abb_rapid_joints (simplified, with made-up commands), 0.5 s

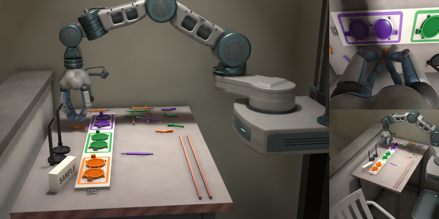R joints 51 -51 52 62 0 66 -42, 667 -136 47, 0 0 -100, 75 66 0, 21, tips 0 -20 157, 20 0 157, 0 20 158, -20 0 157. Torso joints 546. Base. Camera 540 1222 494, -11 -94 -31, -99 12 0
MoveAbsJ [51.2,-50.6,51.6,62.4,0.2,66.2,-41.8], v10, fine, tool0;
g_MoveTo 20.7;
Set_thumb [0.0,-19.9,157.4];
Set_index [19.7,0.0,157.3];
Set_middle [0.0,19.8,157.5];
Set_ring [-20.2,0.0,157.3];
Set_torso [546.1];
Set_base [0.0,0.0,0.0];

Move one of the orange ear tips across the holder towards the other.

MoveAbsJ [50.9,-50.9,54.4,63.6,0.2,62.2,-40.8], v80, fine, tool0;
Set_thumb [0.0,-19.8,157.3];
Set_index [19.3,0.0,157.2];
Set_middle [0.0,19.9,157.1];
Set_ring [-19.9,0.0,157.2];
Set_base [0.1,0.0,0.0];
